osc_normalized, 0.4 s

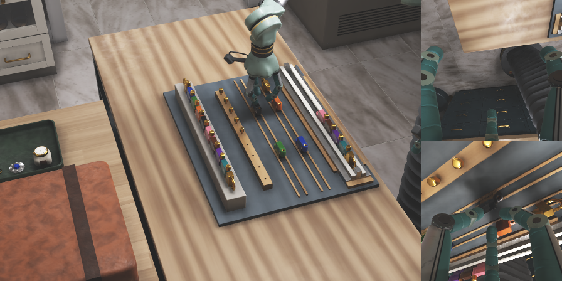R 450 -468 953, 0 0 -100, -99 -14 0, 28, tips 0 -22 147, 19 11 147, -19 11 146. L 519 152 1175, 0 0 -100, 0 -100 0, 142, tips 0 82 147, 71 -41 147, -71 -41 147. Base. Camera 1487 592 2136, -46 -57 -67, -77 64 -2

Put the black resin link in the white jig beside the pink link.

[0.026, -0.025, -0.036, 0.000, 0.000, 0.000, 0.61, 0.000, 0.000, 0.000, 0.000, 0.000, 0.000, 0.000, 0.000, 0.000, 0.000, 0.002, 0.000, 0.000, 0.000, 0.000, -1.00, 0.000, 0.000, 0.000, 0.000, 0.000, 0.000, 0.000, 0.000, 0.000, 0.000, 0.000, 0.000]
